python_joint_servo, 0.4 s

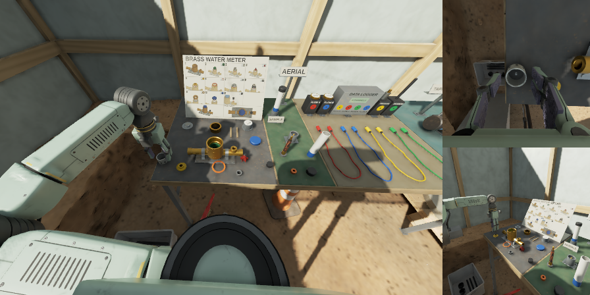R joints -93 96 82 112 82 95 -23, 592 269 44, 0 1 -100, 5 -100 -1, 58. Torso joints 619. Camera 233 3 521, 65 3 -76, 4 -100 0
arm.servo_j([-1.619, 1.672, 1.440, 1.960, 1.433, 1.654, -0.403])
arm.gripper.move(0.058)
torso.move(0.619)

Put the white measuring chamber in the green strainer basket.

arm.servo_j([-1.619, 1.673, 1.439, 1.960, 1.432, 1.655, -0.403])
arm.gripper.move(0.038)
